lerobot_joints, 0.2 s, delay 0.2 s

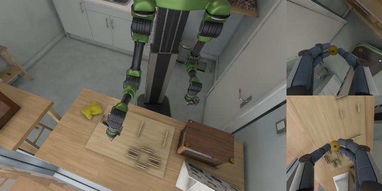R joints 14 32 82 -12 -88 -164, 638 -381 1072, -20 6 -98, -81 55 20, 17, tips 0 -17 145, 12 17 146, -12 17 146. L joints -10 -19 125 4 -99 114, 337 243 964, -5 55 -83, 23 -80 -55, 17, tips 0 17 145, 12 -17 146, -12 -18 146. Torso joints 755. Base. Camera 973 -274 2038, -55 7 -83, 3 100 6
{"right_j1.pos": 13.9, "right_j2.pos": 31.9, "right_j3.pos": 82.4, "right_j4.pos": -12.1, "right_j5.pos": -87.8, "right_j6.pos": -164.0, "right_grip.pos": 13, "right_thumb_x.pos": 0.0, "right_thumb_y.pos": -16.8, "right_thumb_z.pos": 144.5, "right_index_x.pos": 11.5, "right_index_y.pos": 17.3, "right_index_z.pos": 146.0, "right_middle_x.pos": -11.5, "right_middle_y.pos": 17.2, "right_middle_z.pos": 146.3, "left_j1.pos": -10.1, "left_j2.pos": -18.9, "left_j3.pos": 125.0, "left_j4.pos": 4.1, "left_j5.pos": -98.8, "left_j6.pos": 113.5, "left_grip.pos": 14, "left_thumb_x.pos": 0.0, "left_thumb_y.pos": 16.7, "left_thumb_z.pos": 145.1, "left_index_x.pos": 11.5, "left_index_y.pos": -17.4, "left_index_z.pos": 146.1, "left_middle_x.pos": -11.5, "left_middle_y.pos": -17.7, "left_middle_z.pos": 146.5, "t1.pos": 755.2, "forward.pos": 0.0, "left.pos": 0.0, "turn_left.pos": 0.0}

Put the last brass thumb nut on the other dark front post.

{"right_j1.pos": 13.8, "right_j2.pos": 31.7, "right_j3.pos": 81.7, "right_j4.pos": -12.2, "right_j5.pos": -86.9, "right_j6.pos": -163.7, "right_grip.pos": 1, "right_thumb_x.pos": 0.0, "right_thumb_y.pos": -8.8, "right_thumb_z.pos": 141.9, "right_index_x.pos": 11.5, "right_index_y.pos": 10.3, "right_index_z.pos": 144.0, "right_middle_x.pos": -11.5, "right_middle_y.pos": 9.2, "right_middle_z.pos": 144.3, "left_j1.pos": -10.0, "left_j2.pos": -19.1, "left_j3.pos": 124.1, "left_j4.pos": 4.1, "left_j5.pos": -97.7, "left_j6.pos": 113.3, "left_grip.pos": 2, "left_thumb_x.pos": 0.0, "left_thumb_y.pos": 10.4, "left_thumb_z.pos": 143.1, "left_index_x.pos": 11.5, "left_index_y.pos": -10.6, "left_index_z.pos": 144.1, "left_middle_x.pos": -11.5, "left_middle_y.pos": -11.1, "left_middle_z.pos": 144.6, "t1.pos": 786.5, "forward.pos": 0.0, "left.pos": 0.0, "turn_left.pos": 0.0}
